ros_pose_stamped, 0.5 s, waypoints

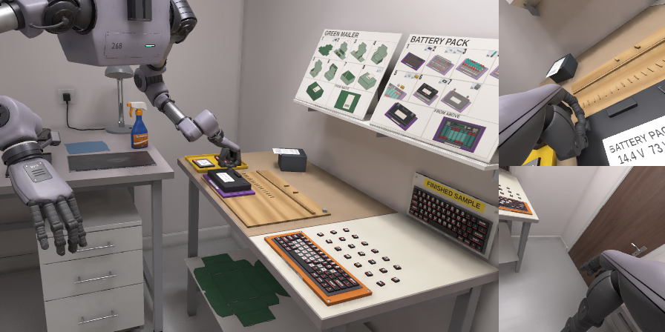R 419 -479 215, 0 0 -100, 100 0 0, 96, tips 15 -12 123, 26 105 124, 5 106 125, -16 106 122, -40 102 103. L 139 417 49, 1 0 -100, -35 -94 0, 0, tips 15 -41 107, 21 -49 108, 5 -45 63, -12 -43 56, -28 -40 51. Base. Camera 1080 -854 593, -53 79 -32, 82 57 6
right_pose: {position: {x: 0.4189, y: -0.4787, z: 0.2147}, orientation: {x: 0.707, y: 0.707, z: 0.000, w: 0.000}}
right_gripper: {position: 0.0960}
right_thumb: {thumb_x: 0.0150, thumb_y: -0.0121, thumb_z: 0.1231}
right_index: {index_x: 0.0259, index_y: 0.1054, index_z: 0.1244}
right_middle: {middle_x: 0.0050, middle_y: 0.1063, middle_z: 0.1253}
right_ring: {ring_x: -0.0161, ring_y: 0.1062, ring_z: 0.1217}
right_little: {little_x: -0.0397, little_y: 0.1020, little_z: 0.1032}
left_pose: {position: {x: 0.1390, y: 0.4167, z: 0.0491}, orientation: {x: 0.984, y: -0.178, z: 0.003, w: 0.000}}
left_gripper: {position: 0.0000}
left_thumb: {thumb_x: 0.0147, thumb_y: -0.0409, thumb_z: 0.1069}
left_index: {index_x: 0.0210, index_y: -0.0487, index_z: 0.1081}
left_middle: {middle_x: 0.0050, middle_y: -0.0450, middle_z: 0.0626}
left_ring: {ring_x: -0.0117, ring_y: -0.0426, ring_z: 0.0560}
left_little: {little_x: -0.0277, little_y: -0.0398, little_z: 0.0505}
base: {forward: 0.0000, left: 0.0000, turn_left: 0.000}

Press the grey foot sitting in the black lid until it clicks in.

right_pose: {position: {x: 0.4185, y: -0.4790, z: 0.2151}, orientation: {x: 0.707, y: 0.707, z: 0.000, w: 0.000}}
right_thumb: {thumb_x: 0.0150, thumb_y: -0.0120, thumb_z: 0.1231}
left_pose: {position: {x: 0.1459, y: 0.4161, z: 0.0624}, orientation: {x: 0.983, y: -0.182, z: 0.002, w: 0.000}}
left_thumb: {thumb_x: 0.0157, thumb_y: -0.0391, thumb_z: 0.1061}
left_index: {index_x: 0.0210, index_y: -0.0517, index_z: 0.1074}
left_middle: {middle_x: 0.0050, middle_y: -0.0440, middle_z: 0.0676}
left_ring: {ring_x: -0.0117, ring_y: -0.0416, ring_z: 0.0600}
left_little: {little_x: -0.0278, little_y: -0.0383, little_z: 0.0540}
base: {forward: -0.0001, left: 0.0000, turn_left: 0.000}
